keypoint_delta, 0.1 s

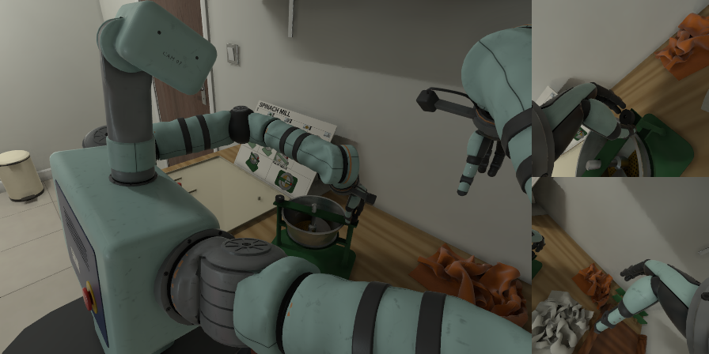R 323 233 406, 0 100 0, 75 0 66, 81, tips 13 -10 103, 18 89 104, 3 89 105. L 215 453 604, 0 100 -1, -62 0 -78, 33, tips 13 -17 105, 18 -62 105, 3 -62 105. Base. Camera 629, 0 50 87, 100 0 0

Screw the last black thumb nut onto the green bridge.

R500500500 L501499499512501488483501514t500500500i500500500m500499500 B500500500
